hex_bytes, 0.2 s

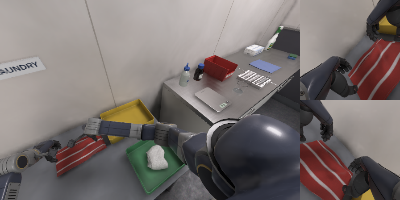R -332 642 352, -2 100 2, -75 -3 66, 51, tips 14 14 124, 21 80 125, 4 80 125, -12 81 122, -28 83 109. L -484 642 252, -1 100 3, 30 3 -95, 51, tips 15 -14 125, 21 -80 125, 4 -80 126, -13 -80 122, -28 -82 110. Base. Head -32 44. Camera 706, 0 70 71, 100 0 0

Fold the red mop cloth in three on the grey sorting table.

8C15D27C47B780077164C80C7EF8008008278008008178008008178007FF8298018BAA2C7C783F7F588D67C7FE8278008007E28007FF7E18018007D98007FF7D7801800800800800800
